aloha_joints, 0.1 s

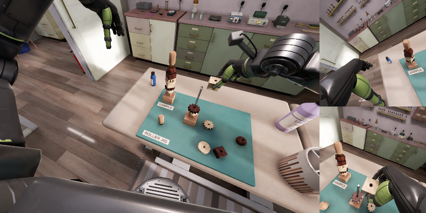R joints 95 55 -79 120 -114 76 -91, 497 -153 332, 9 36 -93, 97 -24 0, 25, tips 15 19 124, 15 73 125, 6 45 63, -10 42 56, -22 42 51. L joints 103 47 -65 93 74 -98 41, 533 247 457, 0 0 -100, -100 0 0, 96, tips 15 12 123, 21 -106 124, 4 -106 125, -13 -107 122, -28 -104 102. Torso joints 405. Camera 99 12 630, 62 10 -77, 16 -99 0
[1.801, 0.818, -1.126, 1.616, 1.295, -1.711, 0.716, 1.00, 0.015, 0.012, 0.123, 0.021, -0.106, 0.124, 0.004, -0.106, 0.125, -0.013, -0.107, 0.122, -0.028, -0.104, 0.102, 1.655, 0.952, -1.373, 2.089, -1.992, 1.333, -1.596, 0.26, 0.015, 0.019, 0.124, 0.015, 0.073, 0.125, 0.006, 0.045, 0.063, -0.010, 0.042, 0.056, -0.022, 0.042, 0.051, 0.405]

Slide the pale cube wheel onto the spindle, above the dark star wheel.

[1.801, 0.818, -1.126, 1.616, 1.295, -1.711, 0.716, 1.00, 0.015, 0.012, 0.123, 0.021, -0.106, 0.124, 0.004, -0.106, 0.125, -0.013, -0.107, 0.122, -0.028, -0.104, 0.102, 1.655, 0.948, -1.374, 2.088, -1.995, 1.334, -1.592, 0.10, 0.017, 0.042, 0.119, 0.018, 0.051, 0.119, 0.006, 0.045, 0.063, -0.011, 0.042, 0.056, -0.021, 0.042, 0.051, 0.405]
